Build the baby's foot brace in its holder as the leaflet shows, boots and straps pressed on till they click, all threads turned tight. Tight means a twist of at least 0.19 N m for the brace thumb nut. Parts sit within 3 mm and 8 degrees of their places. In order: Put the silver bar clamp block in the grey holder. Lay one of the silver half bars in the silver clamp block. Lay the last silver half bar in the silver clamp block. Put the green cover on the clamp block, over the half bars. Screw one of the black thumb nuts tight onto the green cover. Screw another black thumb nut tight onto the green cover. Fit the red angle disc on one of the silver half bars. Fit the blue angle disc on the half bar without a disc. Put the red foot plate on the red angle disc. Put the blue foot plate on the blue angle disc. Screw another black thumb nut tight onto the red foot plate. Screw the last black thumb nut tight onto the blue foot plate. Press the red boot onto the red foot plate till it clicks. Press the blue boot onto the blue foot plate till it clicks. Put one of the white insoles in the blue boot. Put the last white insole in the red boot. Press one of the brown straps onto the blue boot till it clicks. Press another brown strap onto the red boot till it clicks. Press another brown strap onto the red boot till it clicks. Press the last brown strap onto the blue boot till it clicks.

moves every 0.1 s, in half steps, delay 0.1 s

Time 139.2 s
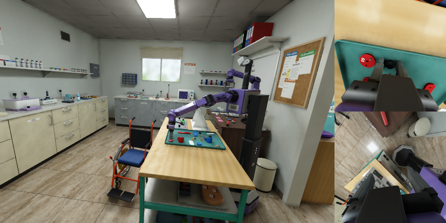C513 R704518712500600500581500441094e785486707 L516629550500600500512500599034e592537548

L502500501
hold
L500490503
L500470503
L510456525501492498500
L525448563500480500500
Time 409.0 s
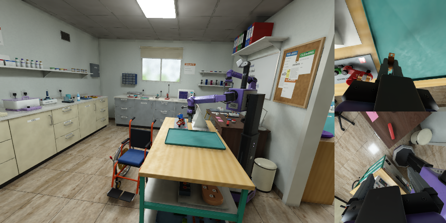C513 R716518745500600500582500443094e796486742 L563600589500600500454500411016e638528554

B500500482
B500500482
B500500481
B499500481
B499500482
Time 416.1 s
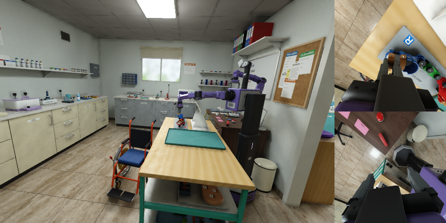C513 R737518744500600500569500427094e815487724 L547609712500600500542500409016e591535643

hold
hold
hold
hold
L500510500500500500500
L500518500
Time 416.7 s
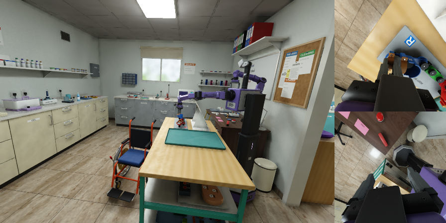C513 R737518744500600500569500427094e815487724 L547611712500600500542500409016e591536644

L500524500
L500530500
hold
L500530500
hold
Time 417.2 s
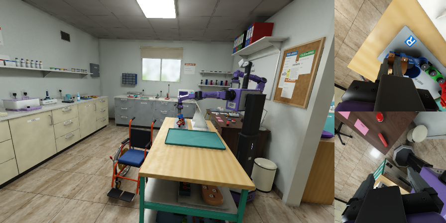C513 R738518743500600500569501427094e815486724 L547612712499600501542501409016e591536644

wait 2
L500518500
L500506500
L500498500
L500492500
L500490500
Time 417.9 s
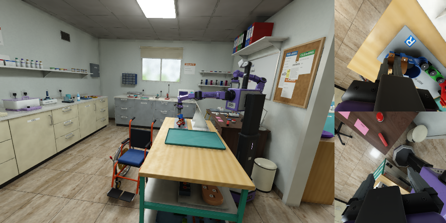C513 R737518744500600500569500427094e815487724 L547612712500600500542500409016e591536644

hold
hold
hold
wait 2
L503502503
L504506501498502499500
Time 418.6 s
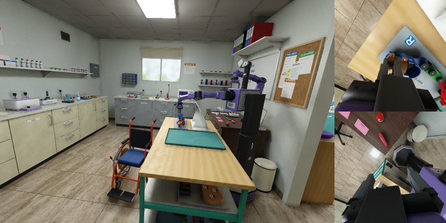C513 R737518744500600500569500427094e815486724 L547611712500600501542501409016e591535643

hold
hold
hold
hold
L503500500500502500510
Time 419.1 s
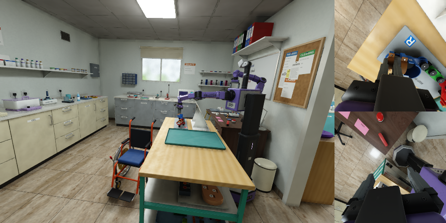C513 R737518744500600500569500427094e815486724 L547612712500600500542500409016e591535644

L503500500500502500508
hold
hold
L500496500
L500480500
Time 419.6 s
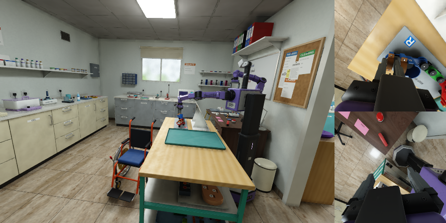C513 R737518744500600500569500427094e815487724 L548611712500600500541500409024e591535644

L500456500
L501428498e497486485
L505404497
L519382487
L538374474
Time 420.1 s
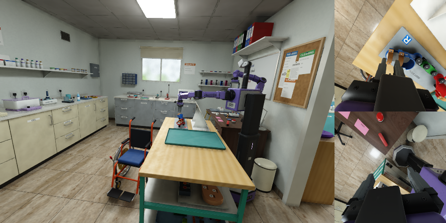C513 R737518744500600500569500427094e815486724 L548600712500600500541500409024e591533641

L567398452
L592434436
L593468435
L578488446
L548498465
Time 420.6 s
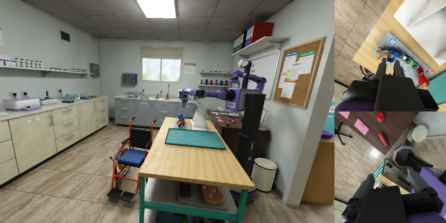C513 R737518744500600500569500427094e815486724 L561584703499600501541501409024e591529625

L526502482
hold
hold
hold
hold
L500500500500500500540
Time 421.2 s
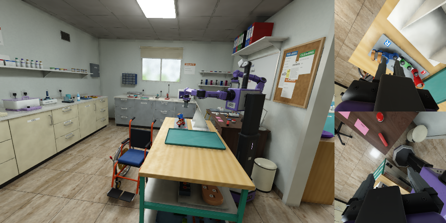C513 R737518744500600500569500427094e815486724 L566584700500600500541500409024e592529619

L500500500500500500540
L500500500500500500540
L500500500500500500538
hold
hold
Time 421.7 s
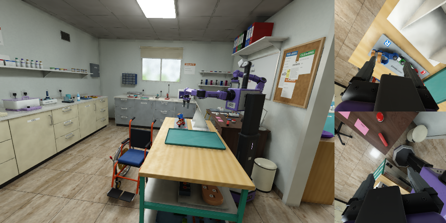C513 R737518744500600500569500427094e815486724 L566584700500600500541500409094e592529619

hold
hold
hold
hold
hold
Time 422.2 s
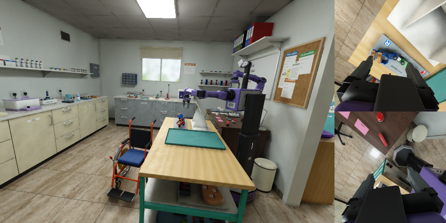C513 R737518744500600500569500427094e815486724 L566584700500600500541500409094e592529619

hold
hold
hold
hold
hold
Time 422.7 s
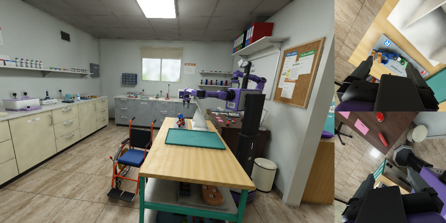C513 R737518744500600500569500427094e815486724 L566584700500600500541500409094e592529619

done
